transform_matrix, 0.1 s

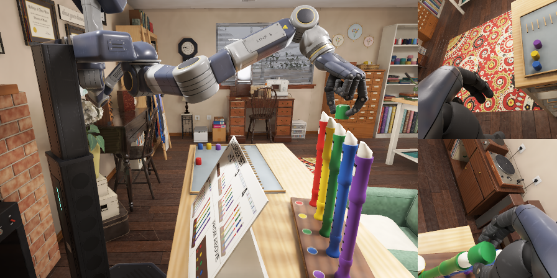R 287 -778 385, -1 -3 -100, 1 -100 3, 23, tips 15 26 124, 24 65 125, 6 63 126, -10 43 56, -22 42 50. L 444 246 329, 0 0 -100, -94 34 0, 50, tips 15 -15 124, 23 -79 126, 7 -79 125, -10 -41 66, -21 -39 59. Base. Camera -385 -968 496, 69 67 -29, 69 -72 -1
right matrix: 1.000 0.007 -0.013 0.287 0.007 -0.999 -0.034 -0.778 -0.013 0.034 -0.999 0.385; gripper: 0.023; thumb: 0.015 0.026 0.124; index: 0.024 0.065 0.125; middle: 0.006 0.063 0.126; ring: -0.010 0.043 0.056; little: -0.022 0.042 0.050
left matrix: -0.338 -0.941 -0.005 0.444 -0.941 0.338 0.001 0.246 0.001 0.005 -1.000 0.329; gripper: 0.050; thumb: 0.015 -0.015 0.124; index: 0.023 -0.079 0.126; middle: 0.007 -0.079 0.125; ring: -0.010 -0.041 0.066; little: -0.021 -0.039 0.059
base: 0.000 0.000 0.000

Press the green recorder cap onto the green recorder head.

right matrix: 1.000 0.004 -0.013 0.287 0.004 -0.999 -0.037 -0.780 -0.013 0.037 -0.999 0.381; gripper: 0.008; thumb: 0.016 0.048 0.117; index: 0.022 0.054 0.122; middle: 0.006 0.052 0.121; ring: -0.010 0.044 0.055
left matrix: -0.338 -0.941 -0.005 0.444 -0.941 0.338 0.000 0.246 0.002 0.004 -1.000 0.329; gripper: 0.049; index: 0.023 -0.080 0.126; ring: -0.010 -0.040 0.065
